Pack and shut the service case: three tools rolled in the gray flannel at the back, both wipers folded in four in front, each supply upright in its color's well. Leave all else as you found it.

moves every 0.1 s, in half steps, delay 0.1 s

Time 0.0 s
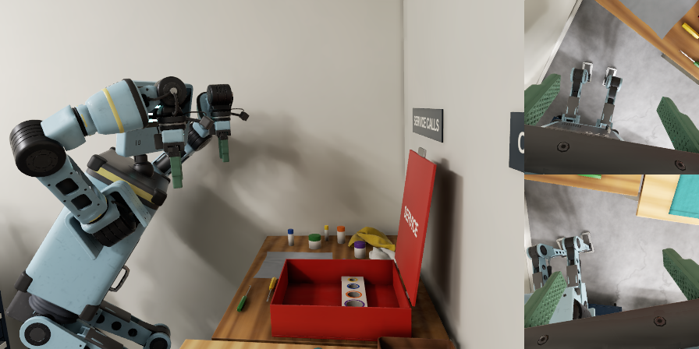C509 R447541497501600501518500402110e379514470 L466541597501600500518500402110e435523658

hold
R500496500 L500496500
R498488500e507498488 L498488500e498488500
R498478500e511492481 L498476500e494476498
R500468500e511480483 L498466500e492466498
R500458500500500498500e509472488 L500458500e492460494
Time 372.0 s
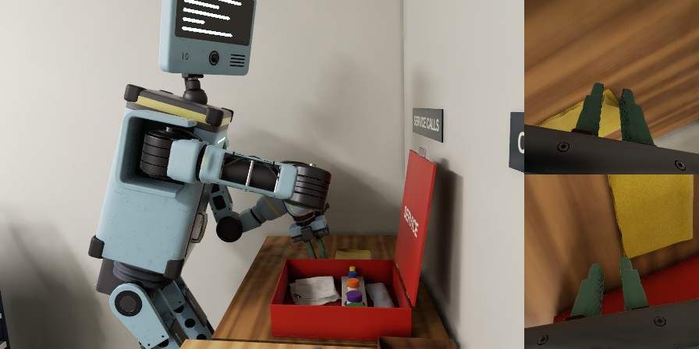C509 R540620552529596495592471473020e524547481 L551617610533594502576472559020e465604611

R511492517508532500500 L503492510510520497500
R513490515508534500500 L501490510510520497500
R513488517508534500500e501500516 L501490512510522499500
R513490517508532500500 L501492512510522499500
R515488517508532500503 L503492512510520497500
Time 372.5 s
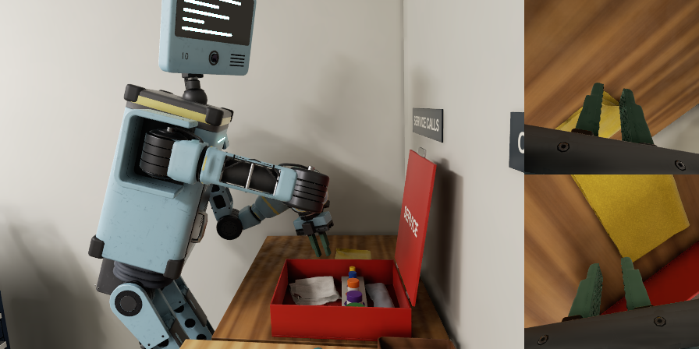C509 R543617557526596494580475445023e523549485 L551615614536593504585465540020e465604618

R513490515508534500500 L503490510510520497500
R513490517510534501500 L501490510510522497500
R513490517508532500500 L501490510510522497500
R513488517508532500500 L501492512510520499500
R511490517508532500500 L503492510510520499500
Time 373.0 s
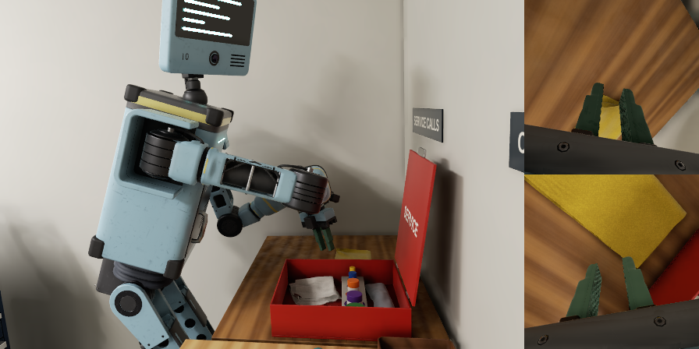C509 R547614561524597494559480421026e522550489 L552612617540591506589460519020e465603625

R513490517508534500503 L503490510510520497500
R513490517508534500500e499498518 L501490510510522497500e498490534
R513490517510532501504 L501492512510522497500
R513490517510532501500 L501492512510520499500
R513490517508532500500 L501492510510520499500
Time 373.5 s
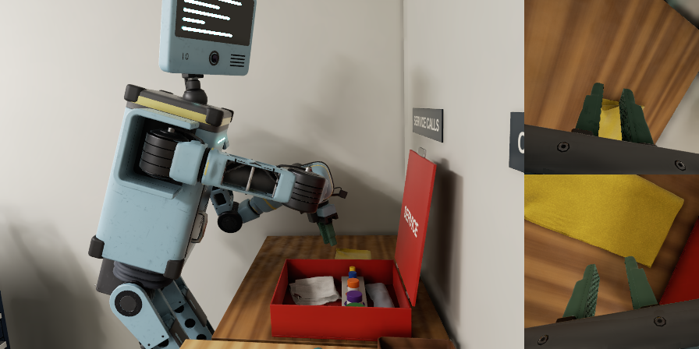C509 R550612566521598494532487406031e522551494 L553610620544590507590456497020e465601633

R513488517508534500500 L503490510510520497500
R513488517508534500500 L503490510510520497500
R513490517508532500500 L501490510510522497500
R513490519508532500503 L501490510510522497500
R513490517508532500500 L501492510510520499500
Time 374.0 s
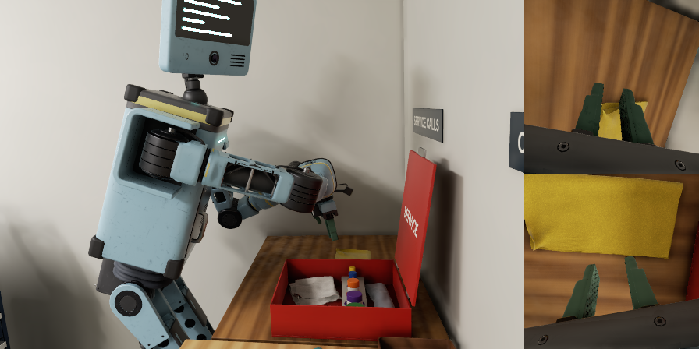C509 R554609570519598495501495400031e520551499 L553607622547588507586456476020e464598640

R511490515508530500500 L503492510510518499500
R509494511506522500500e499492510 L504494508508514498500
R506496508504514500500 L502496504504508498500
hold
L500500500500502500500
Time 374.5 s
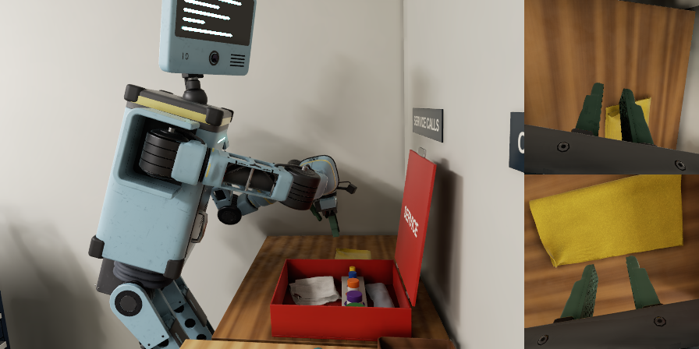C509 R556607574517598497478500402034e520550504 L554605624550587507581457460020e464596645

L500500500
hold
R502502500
R506510498
R510520497
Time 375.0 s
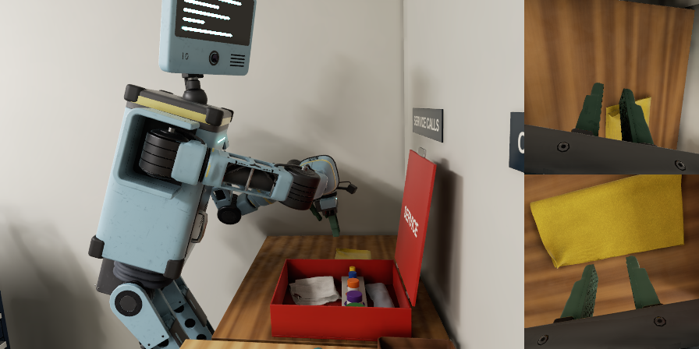C509 R557607574517598497477501403034e520551504 L554605625550586506580457459020e463596646

R518538495500502500500
R526554493
R531562492500502500500
R531562492
R524556493
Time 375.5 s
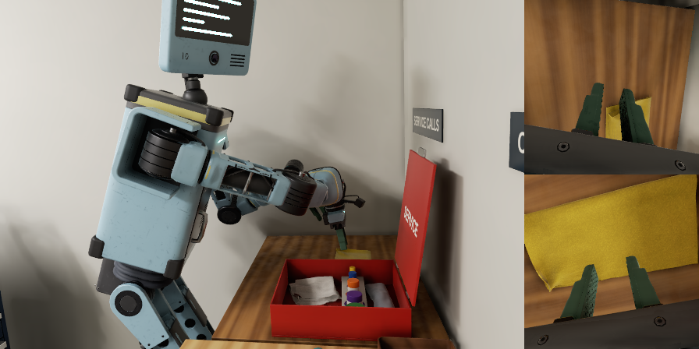C509 R563620572517599496476500403034e517555506 L554605625550587506580457459020e463596646

R516548495
R510538499
R508532498
R504524500
R502520500502502500500
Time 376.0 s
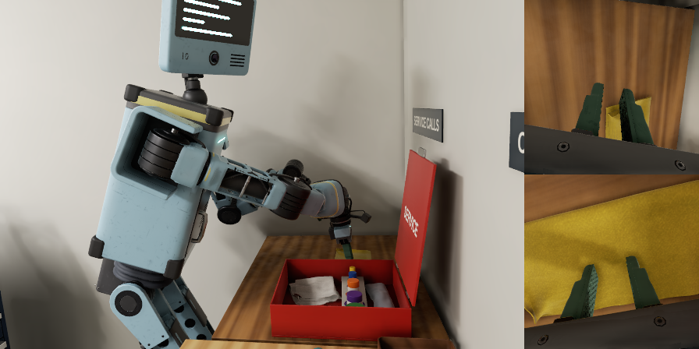C509 R566631571517598496476500403034e514558511 L554605625550587506580457459020e463596645

R502514500
R500508500
R500510500
hold
hold
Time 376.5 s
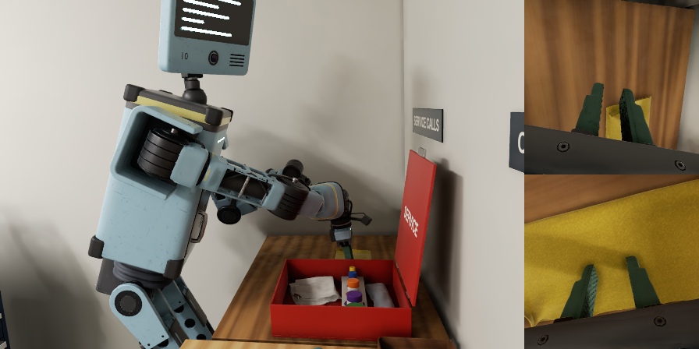C509 R566633571517599496475501403034e513559513 L554605625550586506580457459020e463596645

R500510500500500500490
R500510500500500500490
hold
hold
R500508500502500500490
R500508500502500500490
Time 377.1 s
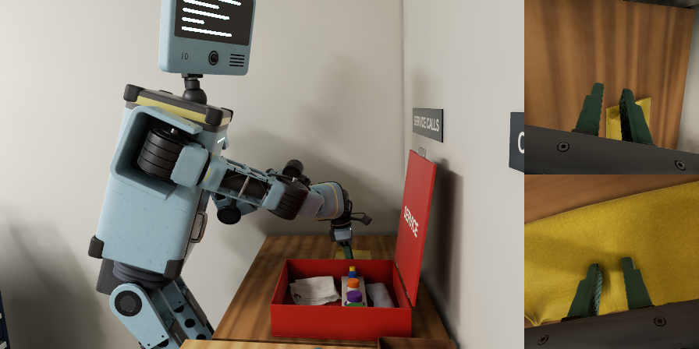C509 R566633571517598496475500403024e513559513 L554605624550587506580457459020e463596645

R500508500502500500492
hold
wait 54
R498506500
R498504500
R498498500
